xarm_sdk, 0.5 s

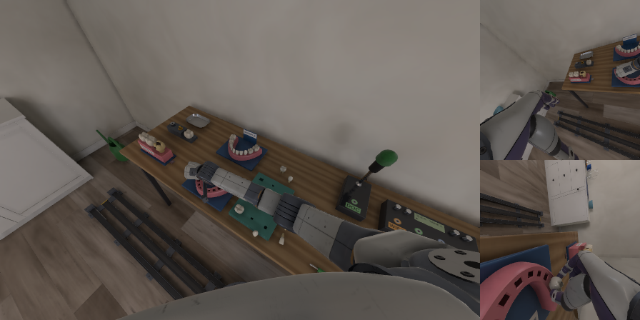R 640 92 68, 58 -18 -80, 28 96 -2, 11, tips 15 28 124, 15 63 126, 7 45 63, -10 43 56, -22 42 51. L 372 457 498, 0 0 -100, -100 0 0, 96, tips 15 12 123, 21 -106 124, 4 -106 125, -13 -107 122, -28 -104 102. Base. Head -11 50. Camera 126 -15 744, 64 -12 -76, -19 -98 0
right.set_servo_cartesian([640.4, 92.2, 68.1, -178.8, 37.2, 164.4])
right.set_gripper_position(97)
right.move_thumb(15.5, 28.0, 124.5)
right.move_index(15.2, 63.0, 125.5)
right.move_middle(6.7, 44.8, 62.7)
right.move_ring(-10.4, 43.0, 55.8)
right.move_little(-22.1, 42.0, 51.1)
left.set_servo_cartesian([371.9, 456.9, 498.0, 180.0, 0.0, -90.1])
left.set_gripper_position(850)
left.move_thumb(15.0, 12.0, 123.1)
left.move_index(21.1, -105.7, 124.2)
left.move_middle(4.0, -106.2, 125.3)
left.move_ring(-12.6, -106.9, 121.5)
left.move_little(-28.2, -104.4, 102.2)
base.move(0.0, 0.0, 0.0)
head.move(-11.1, 49.6)

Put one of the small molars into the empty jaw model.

right.set_servo_cartesian([640.4, 92.4, 66.5, -178.8, 37.1, 164.4])
right.set_gripper_position(126)
right.move_thumb(14.9, 24.7, 124.5)
right.move_index(15.1, 66.4, 125.8)
right.move_middle(6.6, 44.9, 62.7)
right.move_ring(-10.6, 43.3, 55.5)
right.move_little(-21.4, 41.2, 51.0)
left.set_servo_cartesian([372.0, 457.0, 497.9, 180.0, 0.0, -90.1])
base.move(-0.1, 0.0, 0.0)
head.move(-11.0, 49.6)
